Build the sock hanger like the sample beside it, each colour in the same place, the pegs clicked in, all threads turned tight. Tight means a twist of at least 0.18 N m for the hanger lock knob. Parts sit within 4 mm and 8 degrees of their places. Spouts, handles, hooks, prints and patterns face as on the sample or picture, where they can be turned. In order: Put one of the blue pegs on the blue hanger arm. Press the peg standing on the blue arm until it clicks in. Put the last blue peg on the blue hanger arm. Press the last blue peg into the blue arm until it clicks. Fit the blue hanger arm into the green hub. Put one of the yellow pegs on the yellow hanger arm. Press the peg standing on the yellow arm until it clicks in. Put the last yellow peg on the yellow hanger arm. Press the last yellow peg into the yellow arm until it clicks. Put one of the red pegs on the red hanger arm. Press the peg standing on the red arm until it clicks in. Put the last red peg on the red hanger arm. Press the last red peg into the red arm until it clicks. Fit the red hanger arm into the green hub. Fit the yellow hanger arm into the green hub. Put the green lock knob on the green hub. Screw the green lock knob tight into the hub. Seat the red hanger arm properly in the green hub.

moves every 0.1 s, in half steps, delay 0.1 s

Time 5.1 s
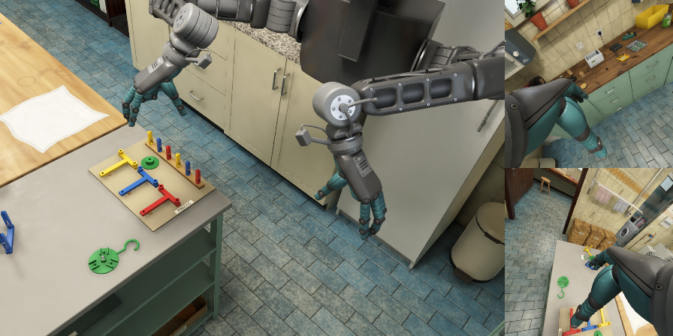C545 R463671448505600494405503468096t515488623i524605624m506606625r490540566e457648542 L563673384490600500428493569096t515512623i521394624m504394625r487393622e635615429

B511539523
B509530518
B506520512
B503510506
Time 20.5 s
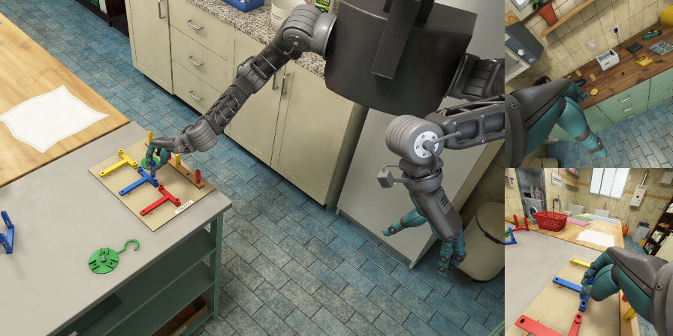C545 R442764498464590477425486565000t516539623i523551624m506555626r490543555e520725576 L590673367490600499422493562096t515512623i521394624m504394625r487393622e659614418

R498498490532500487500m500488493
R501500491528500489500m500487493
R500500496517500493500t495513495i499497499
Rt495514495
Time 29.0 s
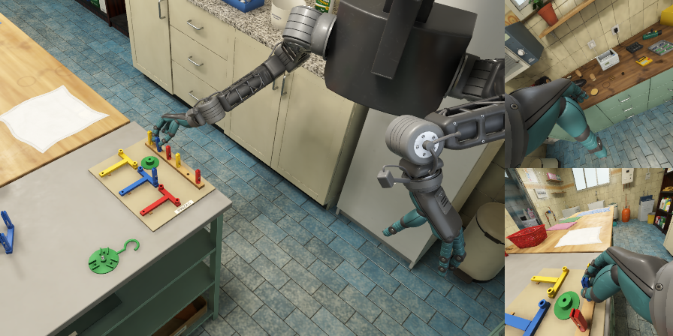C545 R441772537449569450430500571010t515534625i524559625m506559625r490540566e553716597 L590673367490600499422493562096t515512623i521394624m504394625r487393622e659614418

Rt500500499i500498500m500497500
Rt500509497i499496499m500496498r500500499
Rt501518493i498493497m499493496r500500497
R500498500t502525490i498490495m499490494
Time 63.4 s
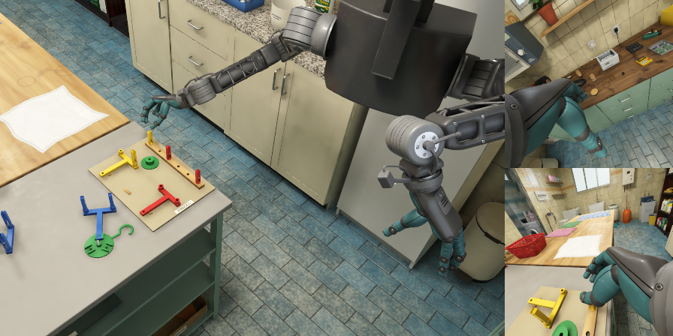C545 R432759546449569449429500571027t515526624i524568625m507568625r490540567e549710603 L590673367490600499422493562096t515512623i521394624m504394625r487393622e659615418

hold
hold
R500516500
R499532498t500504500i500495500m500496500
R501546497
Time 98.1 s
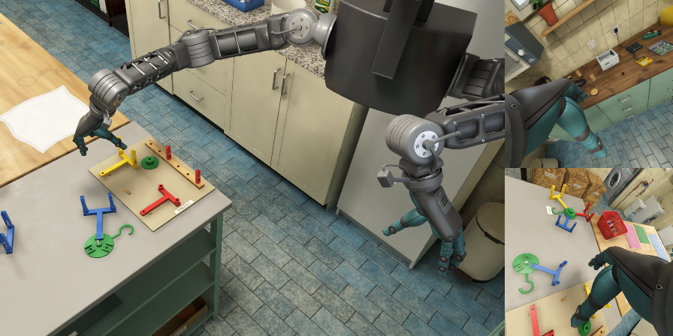C545 R414728478524597507403523507096t515488623i524606624m506607625r490540566e473687550 L590673367490600499422493562096t515512623i521394624m504394625r487393622e659614418

R500560494476526525500e540570518
R497554503476526525500e544566523
R493548516476526525500e546562529
R492542527476526525500e548554534
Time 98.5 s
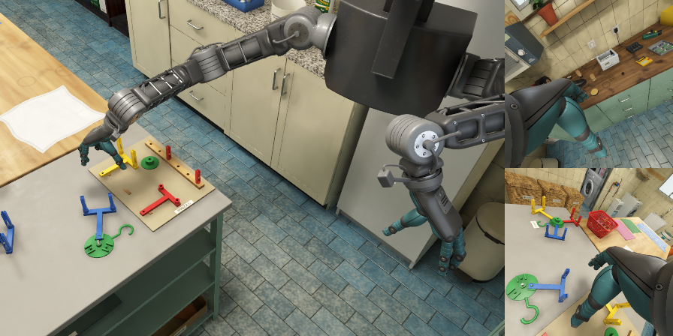C545 R412741477502599483404507526096t515488623i524606624m506607625r490540566e484706555 L590673367490600499422493562096t515512623i521394624m504394625r487393622e659614418

R490536539477526524500e553548539
R488528550479526522500e553544541
R488520561481524523500e554538543
R488514567483524522500
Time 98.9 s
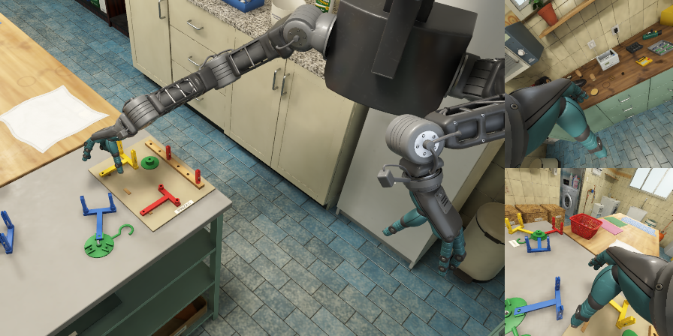C545 R409747485484594470409498542096t515488623i524606624m506607625r490540566e493713561 L590673367490600499422493562096t515512623i521394624m504394625r487393622e659614418

R490510571485522521500
R489504574487520522500
R491500575489520522500
R493496572492518518500
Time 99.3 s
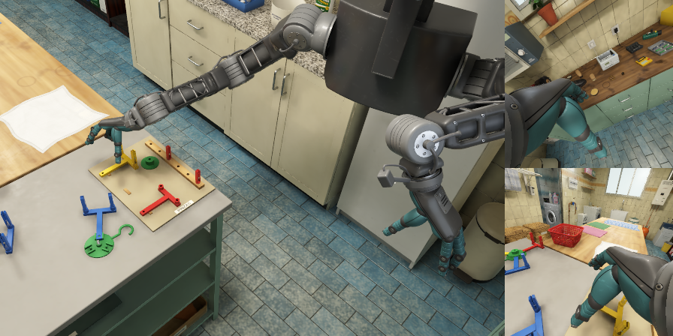C545 R406748500464586464418490556096t515488623i524606624m506607625r490540566e504719571 L590673368490600499422493562096t515512623i521394624m504394625r487393622e659614418

R495494567494516517500e537506533
R495492562496512517500e532502532
R498492555497510514500e530502527
R499490546496508512500e525500520
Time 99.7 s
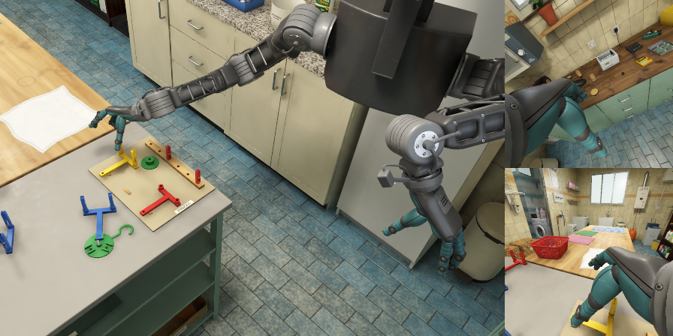C545 R405746514450579464426483565096t515488623i524606624m506607625r490540566e512720578 L590673368490600499422493562096t515512623i521394624m504394625r487393622e659614418

R498492538497508510500e521500515
R499494529499506507500e515500511
R501496519500504504500
R502498510
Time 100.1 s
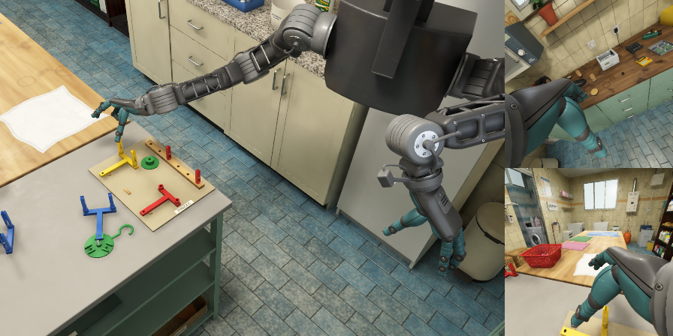C545 R404744522444575466431479569096t515488623i524606624m506607625r490540566e517720581 L590673368490600499422493562096t515512623i521394624m504394625r487393622e659614418

hold
hold
hold
R498516496t500510501i500487501m500489500
R496534495t500511501i500485501m500488500
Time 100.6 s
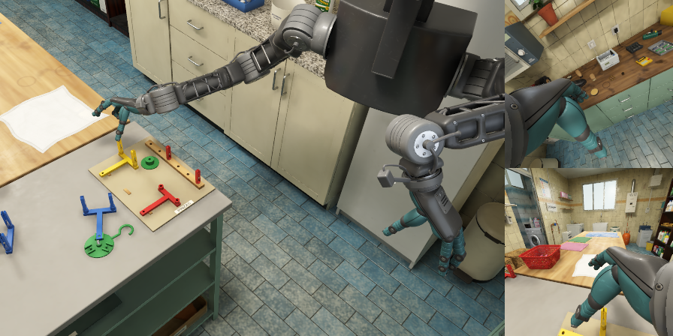C545 R404744523443575466431479569096t515488623i524606624m506607625r490540566e518721582 L590673368490600499422493562096t515512623i521394624m504394625r487393622e659614418

R497554493t500515501i500487500m500488500
R497564493t500512500i500489500m500488500e502512484
R497556493t500513500i500488500m500488500
R496540495t500513500i500488500m500488500
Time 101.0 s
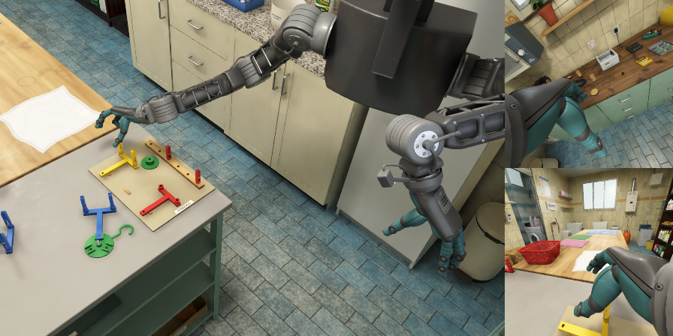C545 R403756521443575466431479569068t515505624i524587625m506590625r490540566e519723578 L590673367490600499422493562096t515512623i521394624m504394625r487393622e659614418

R499522498t500512500i500488500m500488500
Rt500510500i500488500m500488500
Rt500509500i500495500m500488500
Rt500508500i500495500m500495500
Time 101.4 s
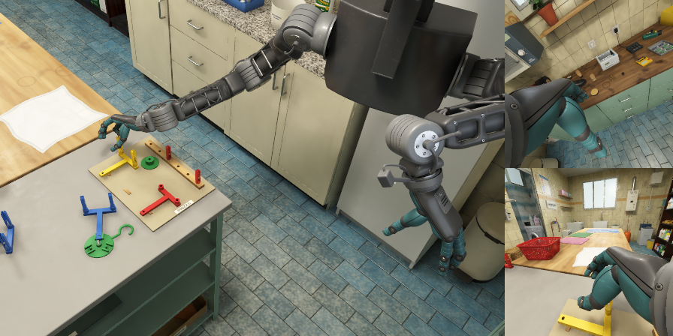C545 R403760521443575466431479569042t515518624i524573626m506576625r490540566e519724577 L590673367490600499422493562096t515512623i521394624m504394625r487393622e659614418

Rt500503500i500497500m500495500
Rt500503500
Rt500504499i500497499m500496499
Rt500501500i500499500m501500500
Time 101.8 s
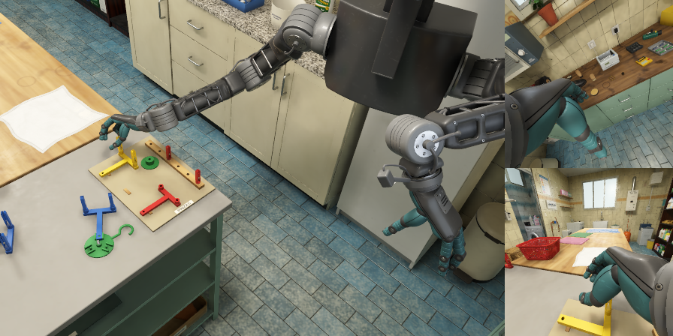C545 R403760521443575466431479569030t515524625i524568625m506569625r490540566e519724577 L590673368490600499422493562096t515512623i521394624m504394625r487393622e659614418

Rm501500500
Rt500499500i500501500
hold
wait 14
R499514498
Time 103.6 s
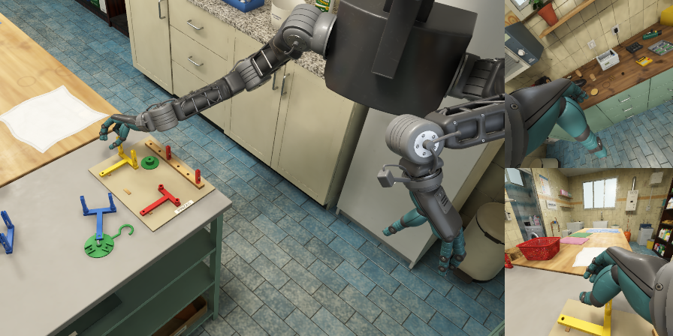C545 R403760521443575466431479569027t515526624i524568625m507568625r490540566e519724577 L590673368490600499422493562096t515512623i521394624m504394625r487393622e659614418

R499528498
R504530498
R504524500
R504520500
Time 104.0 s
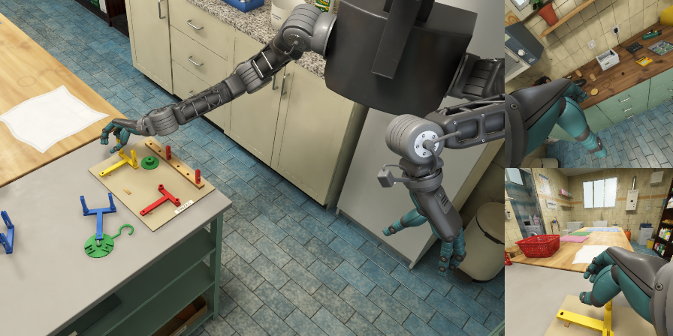C545 R403764520443575466431479569027t515526624i524568625m507568625r490540566e520725576 L590673368490600499422493562096t515512623i521394624m504394625r487393622e659614418

R507526501e503500501
R512532502
R513536506r501500502
R514536503
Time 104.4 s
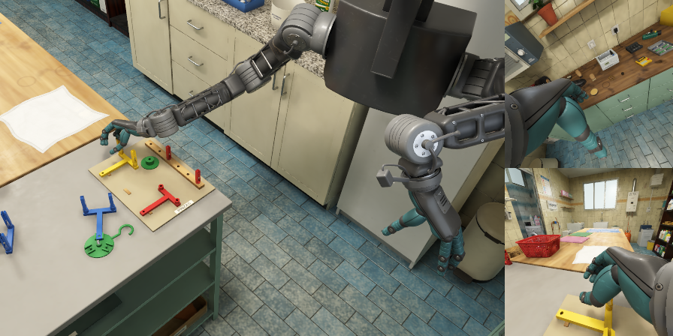C545 R403766520443575467431478569027t515526624i524568625m507568625r490540565e520725575 L589673368490600499422493562096t515512623i521394624m504394625r487393622e659614418

hold
hold
R505514502r501499503
R501502502
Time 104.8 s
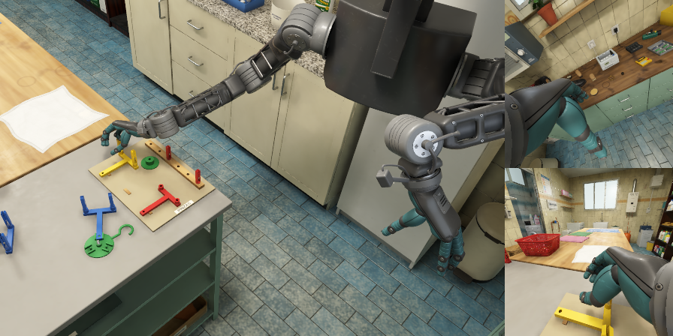C545 R403766521443576468431477569027t515526624i524568625m507568625r490541565e520725575 L590673368490600499422493562096t515512623i521394624m504394625r487393622e659614418

R500496500
R500490500
R498478501
R501468502r499501499
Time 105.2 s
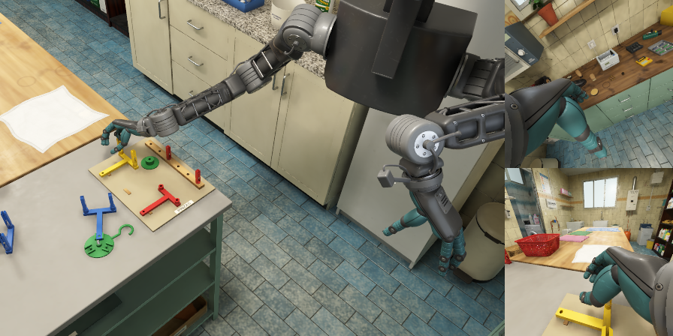C545 R403764521443575466431479569027t515526624i524568625m507568625r491540568e519725576 L590673367490600499422493562096t515512623i521394624m504394625r487393622e659614418

R517466504496500500500e509492522
R537474507495498498500
R557484512492498497500r500500499
R570492513490500497500
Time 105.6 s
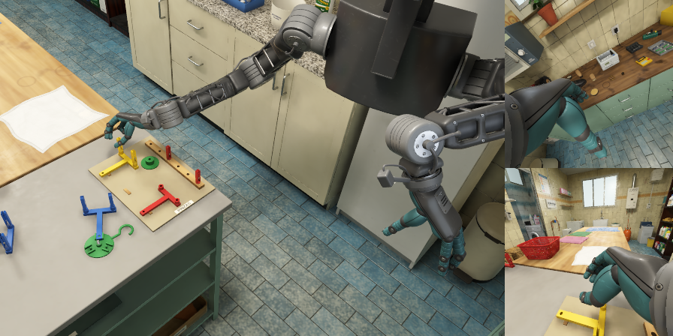C545 R410758522445575463430483569027t515526624i524568625m507568625r490540567e525724582 L590673368490600499422493562096t515512623i521394624m504394625r487393622e659614418

R580498515488500498500e570496534
R587502517488500496500e576490538
R592506519488500496500e583488535
R596510517488500496500e591486532
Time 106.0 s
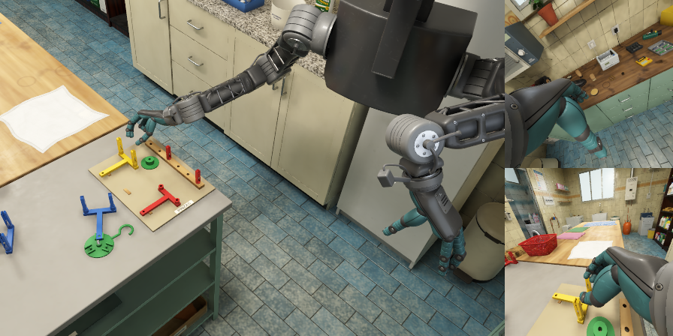C545 R426757525446573457430490571027t515526624i524568625m507568625r490540566e536723587 L590673368490600499422493562096t515512623i521394624m504394625r487393622e659614418

R594510518488498496500e577472540
R587508517488498496500e562460546
R565506512490500497500e548466532
R544504508493500499500e536480514
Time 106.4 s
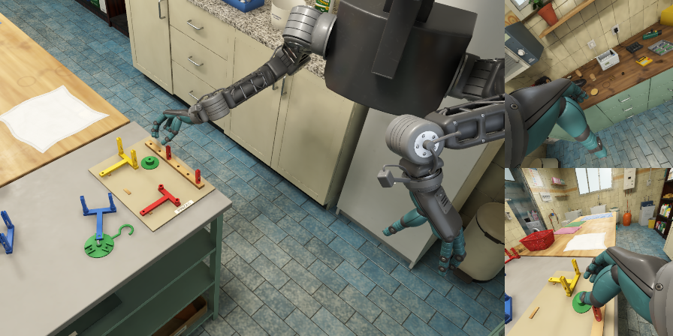C545 R447759528448570450429498571027t515526624i524568625m507568625r490540566e555716597 L590673368490600499422493562096t515512623i521394624m504394625r487393622e659614418

R520502503e521492504
R504500500499500498500
R498500501
hold
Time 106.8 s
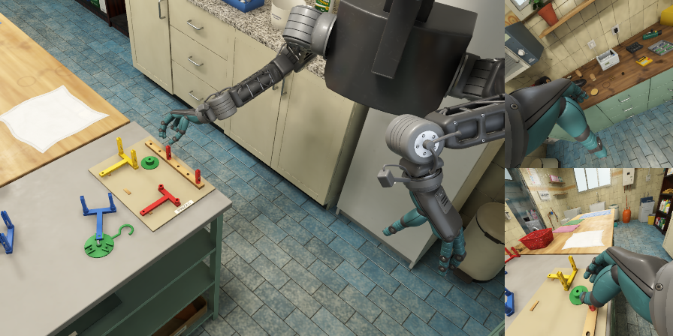C545 R450759529449569449429500571027t515526624i524568625m507568625r490540566e558715597 L590673368490600499422493562096t515512623i521394624m504394625r487393622e659614418

hold
hold
R502516499
R502532499t500504500i500496500m499495500e494500500
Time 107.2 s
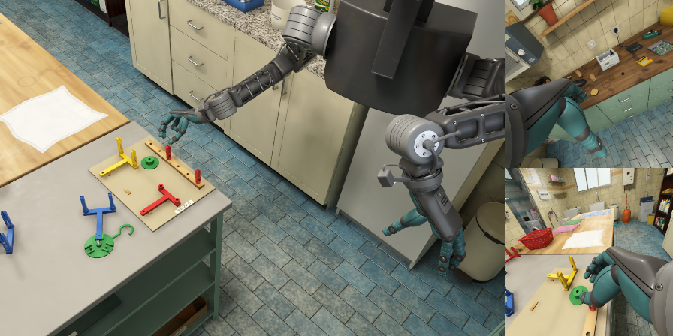C545 R450760529449569449429500571027t515526624i524568625m507568625r490540566e558715597 L590673368490600499422493562096t515512623i521394624m504394625r487393622e659614418

R503546497e479496506
R500548500501498502500t500504500m500495500e475496508
R500540500t500504500i500496500m500495500e486502502
R503530501m500495500e496504495
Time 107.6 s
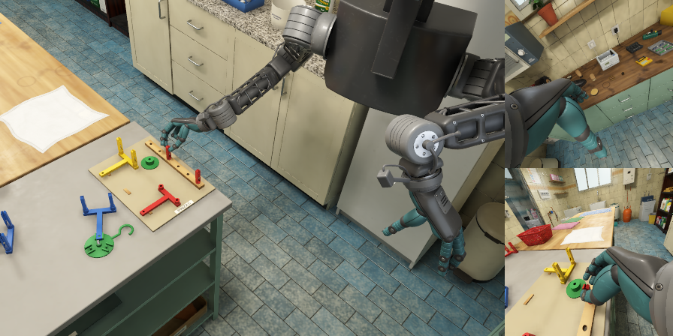C545 R450770528449569449429500570019t515530624i524564625m506563625r490540566e555715598 L590673368490600499422493562096t515512623i521394624m504394625r487393622e659614418

Rt500503500i500496500m500495500
R500504500t500503500i500496500m500495500
Rt500504500i500496500m500495500
Ri500496500m500495500
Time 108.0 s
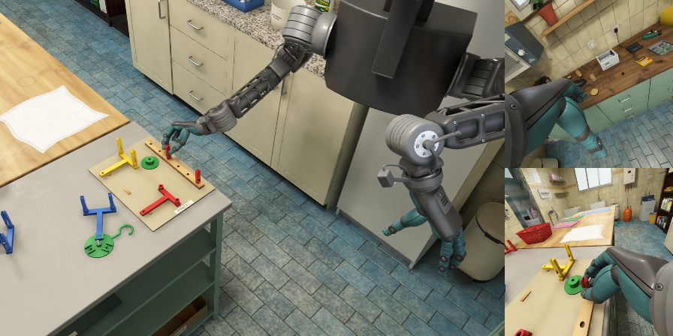C545 R450772528449569449429500570010t516533624i524559625m506557625r490540566e555715597 L590673368490600499422493562096t515512623i521394624m504394625r487393622e659614418

Rt499499500i500496500m500499500
Ri500495500
Rt500507498i499499499m500497498
Rt502517495i499497498m499492496r500500497
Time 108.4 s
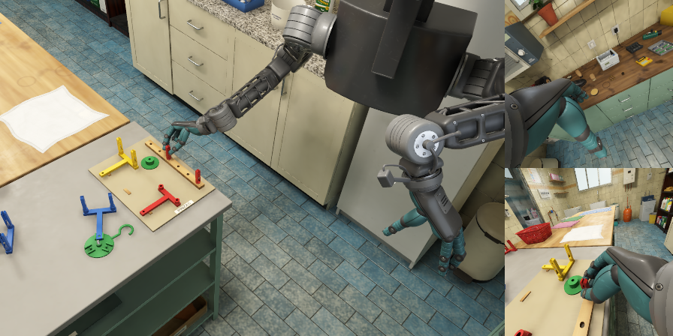C545 R450772528449569449429500570009t515532625i524555626m506555626r490540566e555715597 L590673368490600499422493562096t515512623i521394624m504394625r487393622e659614418

Rt503525491i498493496m499489494
Ri498491496m499488494r500500497
Rt502521492i498490496r500500497
hold
